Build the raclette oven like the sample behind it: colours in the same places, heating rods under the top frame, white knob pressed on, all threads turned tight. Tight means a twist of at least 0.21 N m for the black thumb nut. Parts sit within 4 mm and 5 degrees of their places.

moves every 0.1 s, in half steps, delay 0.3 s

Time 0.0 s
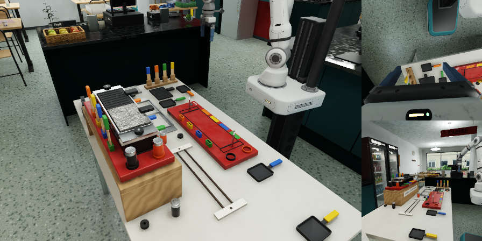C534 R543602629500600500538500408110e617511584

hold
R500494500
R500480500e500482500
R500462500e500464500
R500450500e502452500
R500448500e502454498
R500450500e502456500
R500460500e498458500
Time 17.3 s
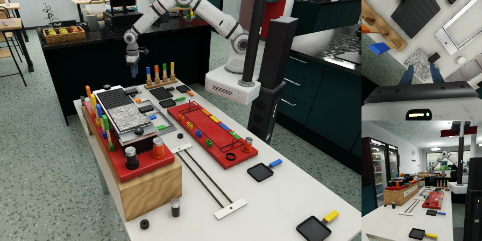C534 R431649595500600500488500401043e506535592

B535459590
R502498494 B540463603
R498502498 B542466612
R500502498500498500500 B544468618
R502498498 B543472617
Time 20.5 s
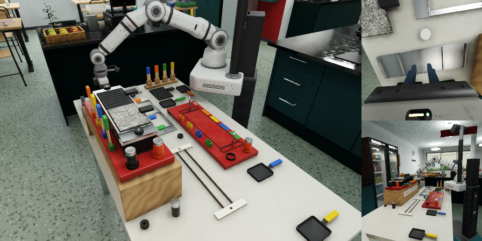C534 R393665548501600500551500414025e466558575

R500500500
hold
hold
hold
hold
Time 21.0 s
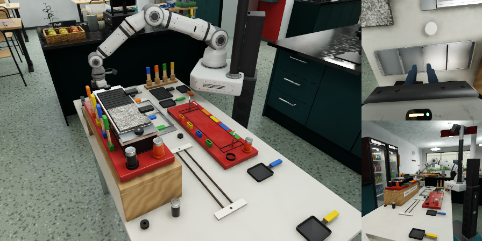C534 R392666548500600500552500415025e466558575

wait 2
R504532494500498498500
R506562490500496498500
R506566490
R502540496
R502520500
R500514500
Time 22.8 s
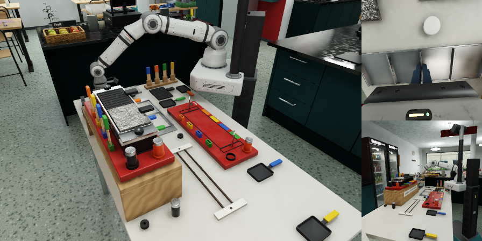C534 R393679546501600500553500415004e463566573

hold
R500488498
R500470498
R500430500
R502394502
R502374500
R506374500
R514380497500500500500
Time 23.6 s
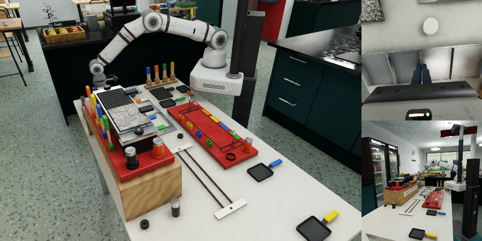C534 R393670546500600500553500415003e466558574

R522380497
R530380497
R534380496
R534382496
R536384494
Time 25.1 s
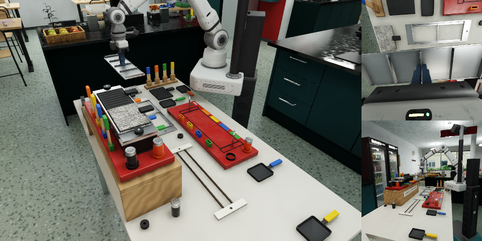C534 R435613539500600500553500415003e507510580

R612522462500500500500
R612522460
R610524459
R610524457
R608524453
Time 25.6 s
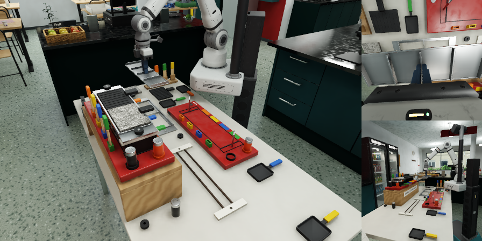C534 R464620530500600500552500415003e521504578

R608522451
R608524449500502498500
R606524447
R605524445
R603524441
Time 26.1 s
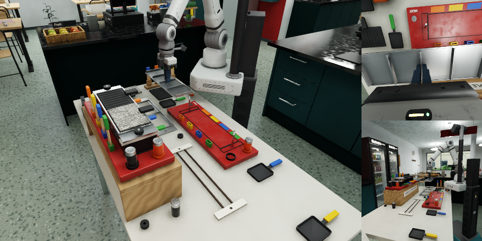C534 R492626519500600500552500415003e531503573

R603524439
R601524437
R599524435
R593532437
R568562453
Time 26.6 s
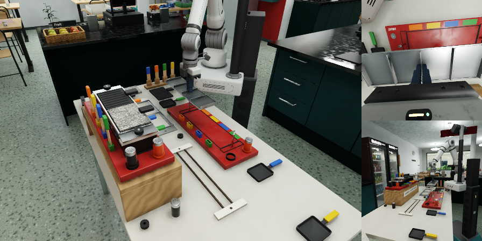C534 R519633505500600501551500414003e540506562

R541592470
R515612485
R502612494
R498586500
R498550500
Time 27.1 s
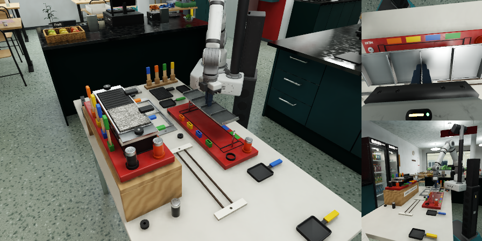C534 R537649493500600500552500414003e544516545

R498520500
hold
hold
hold
hold
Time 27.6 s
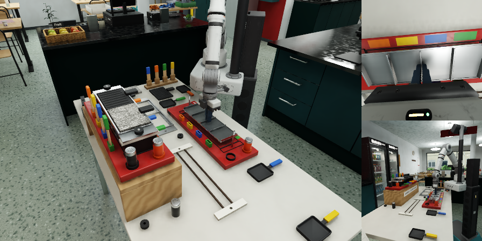C534 R537665493501600500552500414003e542524536

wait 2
R504512496500502500500
R508526494
R506530494
R502522498
R500514502
R500508500
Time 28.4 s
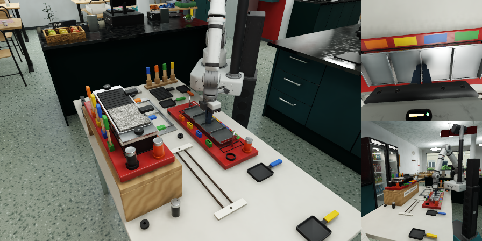C534 R537668492500600500551500414003e543527533

R500504500
hold
hold
R500498500
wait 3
R500500500500500500512
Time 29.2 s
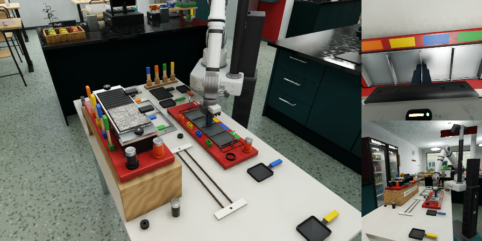C534 R538671492500600500551500414003e542529532

hold
hold
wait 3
R500488500
R498470500500500500518
R492436502
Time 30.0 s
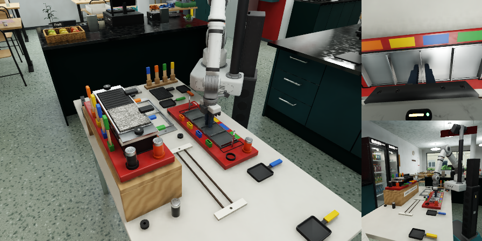C534 R538671492500600500551500414015e542529532

R479410511
R447420525
R414452540
R394478549
R393488555
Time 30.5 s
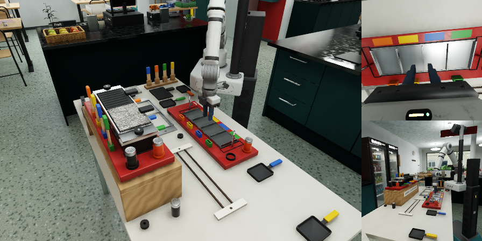C534 R533656494500600500551500414033e541518543

R395490561
R397488565
R399488569
R404488575
R410488579
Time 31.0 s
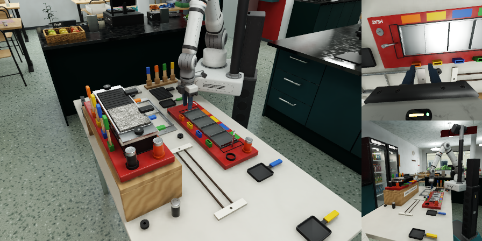C534 R506651508501600500551499414033e527514553

R414488582500502502500
R418488588
R423486594
R431486600
R437486603
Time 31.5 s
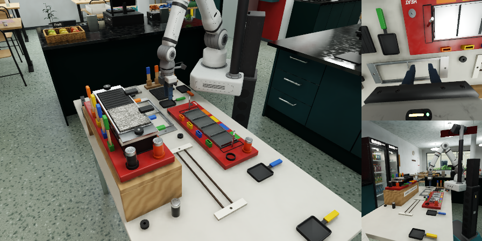C534 R483648529501600499550499413033e516511566

R443486607
R451486611
R460488614
R466488616
R472488618
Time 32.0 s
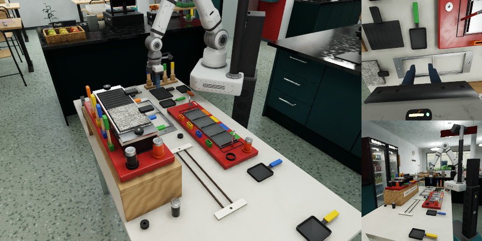C534 R467645555501600499550499413033e510508581

R480486619
R488486621
R494488620
R498488620
R502488622
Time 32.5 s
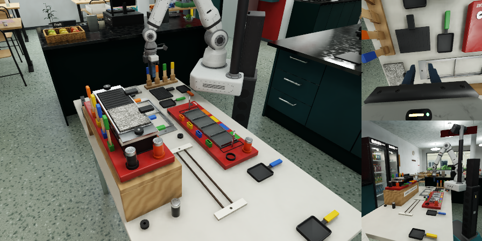C534 R460642585501600499550499413033e509505597

R508488622
R512490618
R515492603
R514492583
R508494548
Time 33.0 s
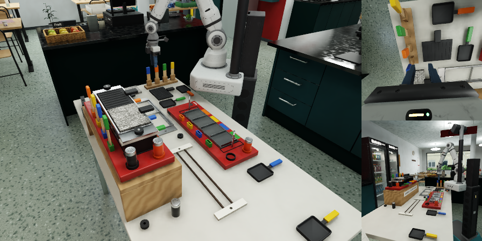C534 R461639616500600499550499413033e513503611

R501498518
hold
hold
hold
hold
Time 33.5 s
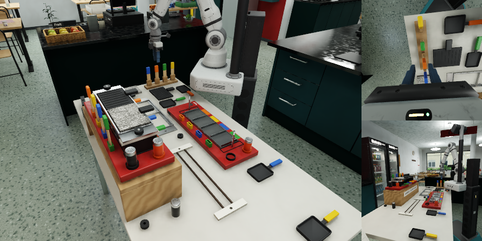C534 R463638627500600500550500413033e514503616

hold
R495524488500498502500
R493548478502496502500
R495556482
R498546494
R502534500
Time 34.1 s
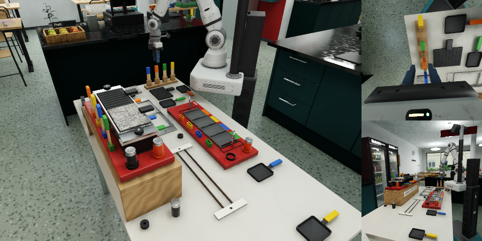C534 R463641626500600500551500414033e510504616

R502524500
hold
R500504500
hold
R500500500500500500467
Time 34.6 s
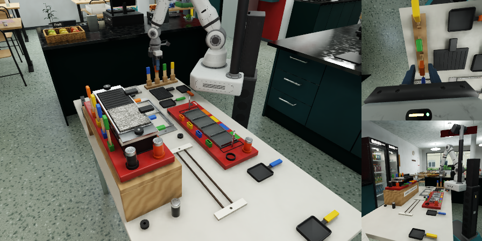C534 R462650624500600501552501414033e503508616

hold
hold
hold
hold
hold
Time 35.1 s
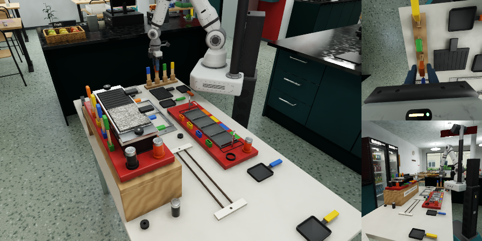C534 R462651624500600501552501414017e503509617

hold
hold
R500472500
R500446500
R502428500
R502430496500498500500
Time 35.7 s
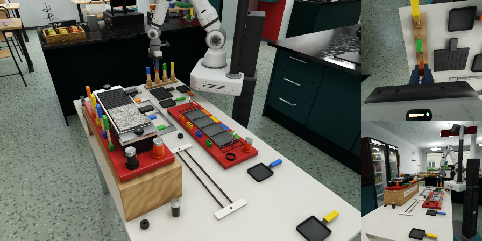C534 R462649624500600501552501414011e504508616

R495426478500492500500
R490428454500486498500
R488452420500476498500
R485486395498466500500
R484506381498462500500
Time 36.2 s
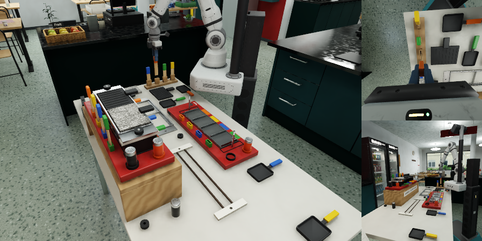C534 R461631620500600501556501417011e520500612

R490510378498460500500
R498510378498458500500
R504510380498458500500
R510510381500458500500
R516510383498458500500
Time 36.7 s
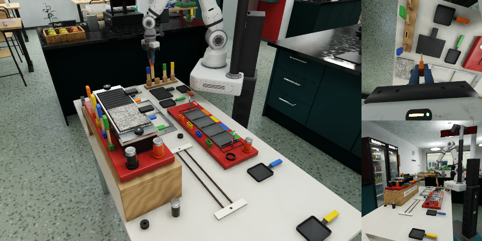C534 R459630591500600501580501440011e519501601

R524510385498458500500
R530510386498460500500
R537510390498458500500
R543510392498458500500
R551510395500458498500
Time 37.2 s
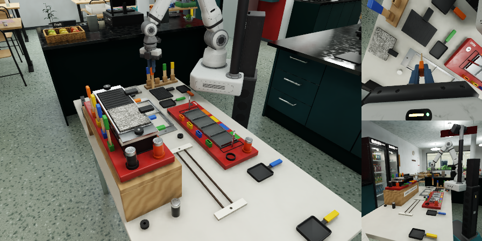C534 R464632562499600501596501472011e518503589

R555510395500458498500
R563510399498458500500
R569510402498458500500
R577508406498460500500
R582508408498460498500
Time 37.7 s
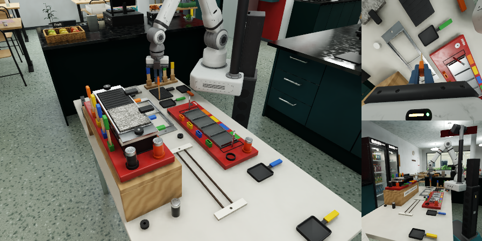C534 R477634535499600501600500509011e521505576

R586510414500460498500
R584510420500462498500
R567508437498472500500
R546506460498480498500
R523502481
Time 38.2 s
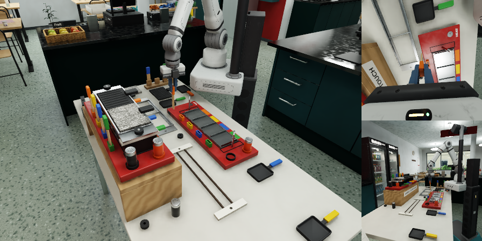C534 R497636512499600501590500543011e528507564

hold
R500500500500500500500
hold
hold
R500500500
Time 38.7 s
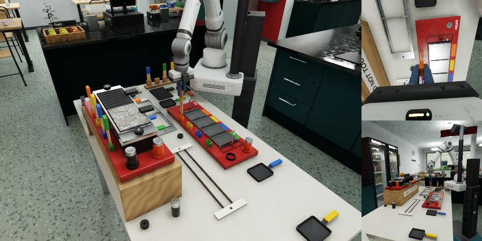C534 R504637507500600500586500551011e531508562

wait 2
R500502500
R500508500
R500512502
R500512502
R500510500
R500512500
R500512500
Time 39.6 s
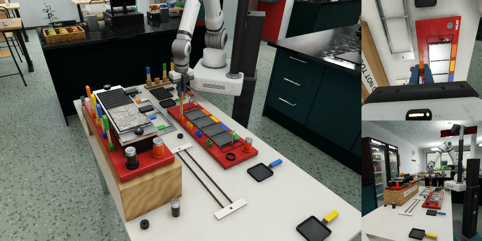C534 R504639507500600500586500551011e530509560

R500512500
R500510500
R500512500
R500512502
R500512502
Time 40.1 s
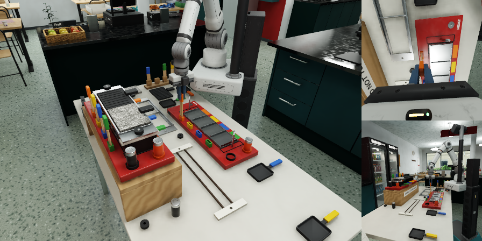C534 R504642507500600500586500551011e529510559

R500512500
R500512500
R498512500
R500512500
R500512502
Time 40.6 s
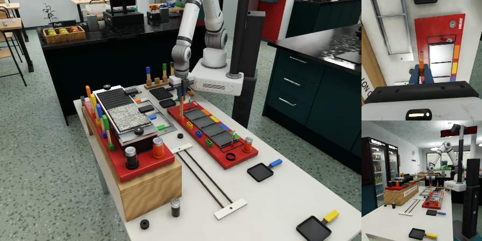C534 R504645507500600500586500551011e528511557

R500510500
hold
hold
R500500500
hold
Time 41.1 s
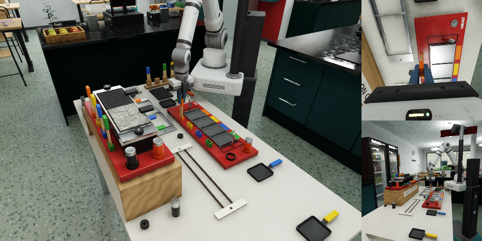C534 R504647507500600500586500551011e527512555

hold
hold
R500500500500500500513
hold
hold
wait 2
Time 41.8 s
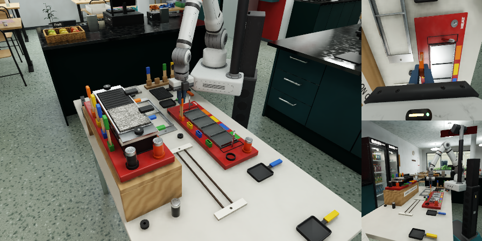C534 R504647507500600500586500551015e528512555

hold
hold
hold
hold
hold
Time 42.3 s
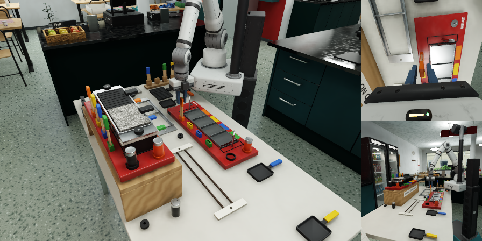C534 R504647507500600500586500551024e528512555

R500488500
R500470502
R498434502
R490406508
R463422530500506500500
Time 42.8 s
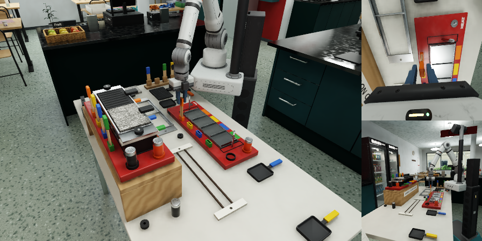C534 R504646507500600500586500551024e528511557

R433460557500512500500
R414494574502516500500
R412508580500516500500
R416514586500516500500
R416516590500516500500
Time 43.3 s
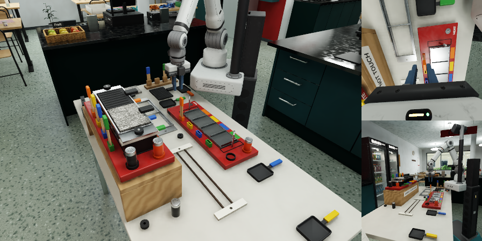C534 R494630515500600500589500546024e528504570

R418516592502516502500
R425516596502516502500
R431516598502516502500
R433516601500516500500
R435516603500516500500
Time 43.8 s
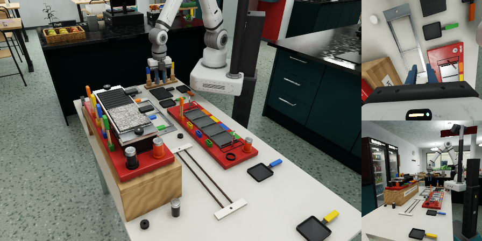C534 R473633537500600500594500533024e518505578

R439514605502516502500
R443514609502516502500
R447516611502516502500
R451516613500516500500
R457516612500516500500
